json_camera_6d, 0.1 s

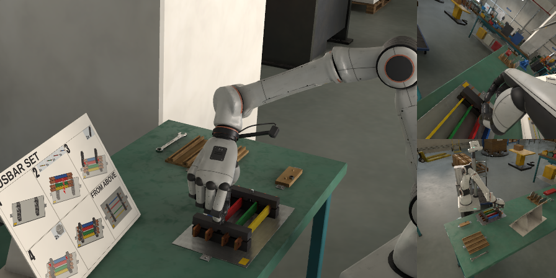R 27 196 1637, -6 93 35, -29 32 -90, 0, tips 24 52 155, 26 79 157, 9 64 91, -14 61 81, -31 59 74. Base. Camera 1772, 4 -91 -41
{"arm": {"position": [0.027, 0.196, 1.637], "rotation": [0.954, 0.155, -0.257, -0.295, 0.323, -0.899], "gripper": 0.000, "thumb": [0.024, 0.052, 0.155], "index": [0.026, 0.079, 0.157], "middle": [0.009, 0.064, 0.091], "ring": [-0.014, 0.061, 0.081], "little": [-0.031, 0.059, 0.074]}, "base": [0.000, 0.000, 0.000]}

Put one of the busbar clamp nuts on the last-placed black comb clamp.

{"arm": {"position": [0.027, 0.197, 1.640], "rotation": [0.865, 0.238, -0.441, -0.495, 0.273, -0.825], "gripper": 0.000, "thumb": [0.025, 0.056, 0.153], "index": [0.027, 0.074, 0.155], "middle": [0.009, 0.064, 0.090], "ring": [-0.015, 0.061, 0.081], "little": [-0.031, 0.059, 0.073]}, "base": [0.000, 0.000, 0.000]}
